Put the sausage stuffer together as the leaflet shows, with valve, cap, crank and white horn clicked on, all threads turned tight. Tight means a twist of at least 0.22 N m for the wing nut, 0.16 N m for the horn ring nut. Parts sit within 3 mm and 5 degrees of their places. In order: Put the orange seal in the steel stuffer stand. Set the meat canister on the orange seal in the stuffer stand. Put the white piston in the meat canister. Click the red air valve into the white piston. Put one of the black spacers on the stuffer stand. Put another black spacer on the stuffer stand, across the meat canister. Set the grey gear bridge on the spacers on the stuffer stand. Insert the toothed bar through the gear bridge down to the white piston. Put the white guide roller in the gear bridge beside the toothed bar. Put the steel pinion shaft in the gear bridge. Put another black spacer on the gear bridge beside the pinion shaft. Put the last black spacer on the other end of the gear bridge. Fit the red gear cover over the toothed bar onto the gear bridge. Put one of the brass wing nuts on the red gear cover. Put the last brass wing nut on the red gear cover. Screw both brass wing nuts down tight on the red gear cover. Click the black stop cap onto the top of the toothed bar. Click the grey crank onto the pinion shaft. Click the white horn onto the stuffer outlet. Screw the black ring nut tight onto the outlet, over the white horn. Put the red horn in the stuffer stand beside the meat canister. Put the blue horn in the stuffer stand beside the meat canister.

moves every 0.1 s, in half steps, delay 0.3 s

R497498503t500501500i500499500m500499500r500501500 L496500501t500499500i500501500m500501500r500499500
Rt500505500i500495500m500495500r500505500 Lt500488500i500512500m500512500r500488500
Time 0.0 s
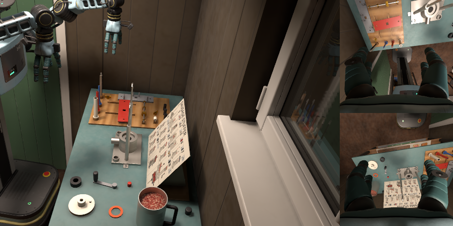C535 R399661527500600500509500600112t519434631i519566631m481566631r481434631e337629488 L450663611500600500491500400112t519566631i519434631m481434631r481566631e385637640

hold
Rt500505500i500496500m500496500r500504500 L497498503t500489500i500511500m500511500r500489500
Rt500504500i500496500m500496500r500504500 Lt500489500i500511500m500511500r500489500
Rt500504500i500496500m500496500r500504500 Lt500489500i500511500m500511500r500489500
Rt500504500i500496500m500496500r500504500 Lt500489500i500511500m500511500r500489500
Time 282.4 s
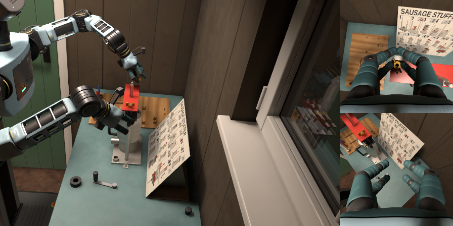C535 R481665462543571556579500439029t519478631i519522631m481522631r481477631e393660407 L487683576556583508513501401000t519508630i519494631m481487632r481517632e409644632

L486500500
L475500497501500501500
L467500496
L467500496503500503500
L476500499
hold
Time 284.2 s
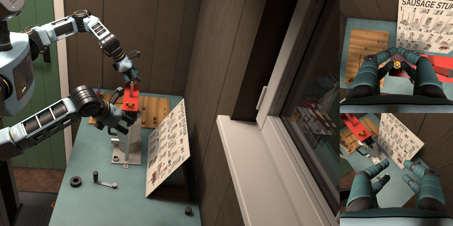C535 R481665462543571556579500439029t519478631i519522631m481522631r481477631e393660407 L482688575555583509514502401000t519508630i519494631m481487632r481517632e408644633

L497502500500522500500
L499502499501546499500
L497502497501566499500r500494498
L497502497500574500500
L497502497499574499500
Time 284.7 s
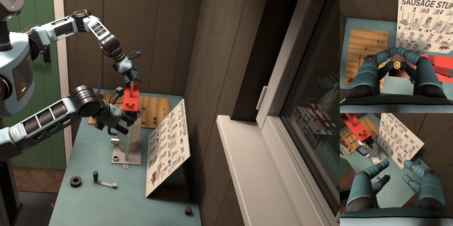C535 R481665462543571556579500439029t519478631i519522631m481522631r481477631e393660407 L482688575555583508512502401000t519508630i519494631m481487632r481516631e408645634

L499502499499566499500
L497500500499546499500
hold
hold
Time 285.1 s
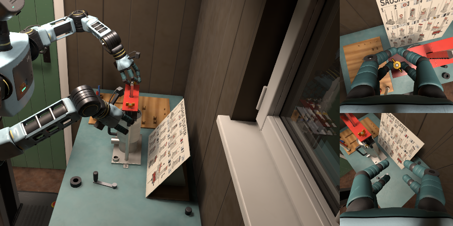C535 R481665462543571556579500439029t519478631i519522631m481522631r481477631e393660407 L482688574554583487474502404000t519508630i519494631m481487632r481516631e403648640

hold
hold
hold
Lt500502500i500498499m500503498r500496498
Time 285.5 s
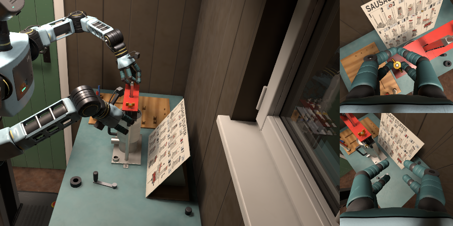C535 R481665462543571556579500439029t519478631i519522631m481522631r481477631e393660407 L482688573551583477455502411000t519508630i519494631m481487632r481517631e401650642

Lt500508500i500491500m500497499r500501499
Lt500512501i500486501m500492500r500504500
Lt500511501i500487501m500492500r500504500
Lr500504500
Lr500502500
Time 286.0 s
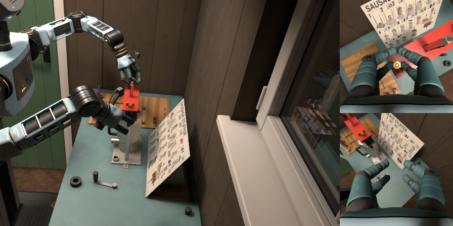C535 R481665462543571556579500439029t519478631i519522631m481522631r481477631e393660407 L482688574551583476455502411006t519512630i519490630m481486631r481518631e401650642

Lm500499500
L497496500
L497484500
L497468500
L499460501
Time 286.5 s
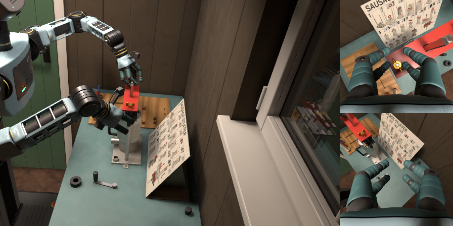C535 R481665462543571556579500439029t519478631i519522631m481522631r481477631e393660407 L482688574551583476455502411025t519521631i519480631m481479631r481522631e401650642

L497458500
L497470500
hold
hold
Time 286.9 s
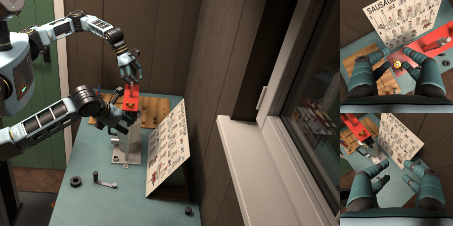C535 R481665462543571556579500439029t519478631i519522631m481522631r481477631e393660407 L482685574551583476455502411025t519521631i519479631m481479631r481522631e401649641

hold
hold
R499506530497506509500t500501500i500498500m500498500r500502500 L487490502500486517500t500497499i500504499m500503499r500496499
R498512562493514518500t500505499i500493498m500493498r500507498 L479484502503472534500t500493498i500511497m500511497r500489497
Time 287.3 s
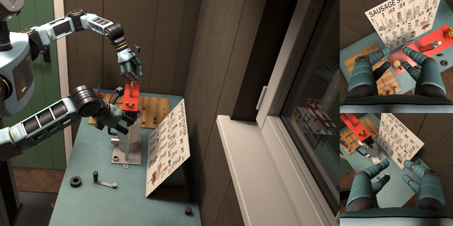C535 R481665462543571556579500439029t519478631i519522631m481522631r481477631e393660407 L482681574551583476455502411025t519521631i519479631m481479631r481522631e401648641

R497520603488528533500t500501500i500499500m500498500r500502500 L476482502506456551500t500497499i500504499m500504499r500496499e543458447
R494522629482538541500t500504499i500494499m500494499r500506499 L477486503509448559500t500493498i500511497m500511497r500489497
R492522646478548548500t500500501i500500501m500500501r500500501 L477492503511444564500t500502501i500496501m500496501r500503501
R489518654474556550500t500504499i500494499m500494499r500506499 L477502503513446561500m500496502
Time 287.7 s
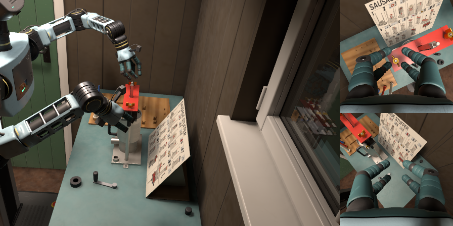C535 R481667467541575552577504436023t519480630i519519630m481519630r481481630e395660409 L480680574543588481463498407016t519517630i519485630m481484630r481516630e403646639

R486514657474560550500t500501500i500499500m500499500r500501500e616450633 L479516502513454552500i500493502r500506502
R485510659474564547500t500500501i500501501m500502501r500499501 L482526502512466539500t500502501
R485512659474566544500t500498501i500503501r500497501 L487524502507480524500
R485516656474566541500e567444686
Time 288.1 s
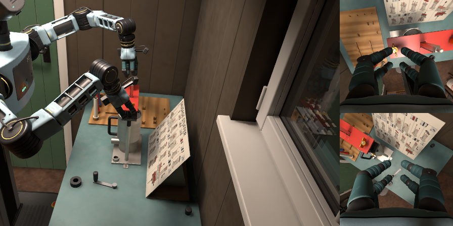C535 R480671491529590532554513417018t519483630i519516630m481516630r481484630e413657421 L476679574514599495495496400017t519517631i519484630m481483630r481516630e411640628

R486524640476562536500e543452676
R488532618480556528500 L496500501
R491542581487542519500
R493548550492528511500
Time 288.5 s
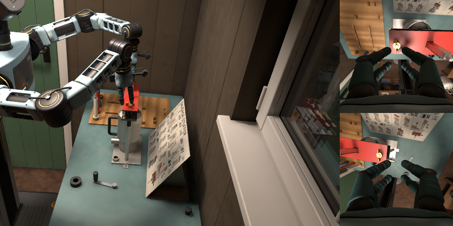C535 R478674516511599510517508402021t519481631i519518631m481518631r481482631e429647448 L474683574500600500507500400021t519518631i519482631m481482631r481518631e415640622

R496538521
R499522507
R497508500503502500500
hold
